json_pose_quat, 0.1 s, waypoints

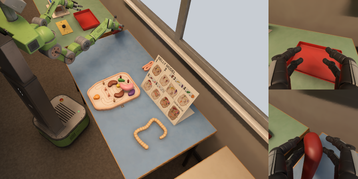R 844 -157 82, 74 18 -65, 23 -97 0, 71, tips 18 -44 147, 18 43 147, -18 33 148, -18 -32 148. L 821 326 142, 79 -16 -59, -20 -98 0, 66, tips 18 41 147, 18 -41 147, -18 -38 147, -18 37 147. Base. Camera -467 -1255 1316, 50 35 -79, 57 -82 0
{"right": {"position": [0.844, -0.157, 0.082], "rotation": [0.048, -0.901, -0.106, -0.417], "gripper": 0.071, "thumb": [0.018, -0.044, 0.147], "index": [0.018, 0.043, 0.147], "middle": [-0.018, 0.033, 0.148], "ring": [-0.018, -0.032, 0.148]}, "left": {"position": [0.821, 0.326, 0.142], "rotation": [0.044, 0.886, -0.089, 0.452], "gripper": 0.066, "thumb": [0.018, 0.041, 0.147], "index": [0.018, -0.041, 0.147], "middle": [-0.018, -0.038, 0.147], "ring": [-0.018, 0.037, 0.147]}, "base": [0.000, 0.000, 0.000]}

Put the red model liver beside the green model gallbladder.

{"right": {"position": [0.764, -0.042, 0.112], "rotation": [0.206, -0.794, -0.438, -0.368], "thumb": [0.018, -0.043, 0.147], "middle": [-0.018, 0.019, 0.145], "ring": [-0.018, -0.018, 0.145]}, "base": [0.000, 0.001, 0.001]}
